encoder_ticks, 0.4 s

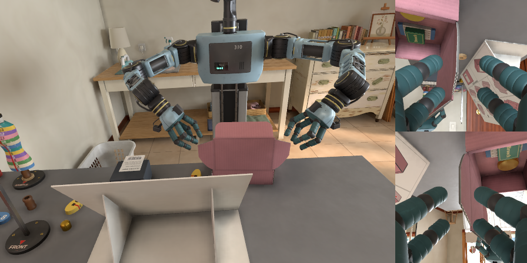R joints 73 46 -72 79 110 -63 -141, 590 -135 945, 18 67 -72, -97 26 1, 24, tips 19 -20 131, 19 20 131, -19 20 131, -19 -20 131. L joints 89 54 -97 78 130 -58 -152, 586 195 944, 19 -67 -72, 96 29 -2, 34, tips 18 25 131, 19 -25 131, -19 -25 131, -19 25 131. Torso joints 658. Base. Camera 1250 -34 1332, -88 -11 -47, -9 99 -6
2881,2572,1229,2947,3304,1330,443,24,19,-20,131,19,20,131,-19,20,131,-19,-20,131,3065,2660,949,2937,3525,1391,316,34,18,25,131,19,-25,131,-19,-25,131,-19,25,131,658,0,0,2048

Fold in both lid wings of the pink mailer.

2854,2538,1203,2959,3249,1409,518,10,19,-12,131,19,13,131,-19,13,131,-19,-13,131,3050,2655,913,3016,3451,1527,444,17,18,16,131,19,-16,131,-19,-14,131,-19,16,131,658,0,0,2048
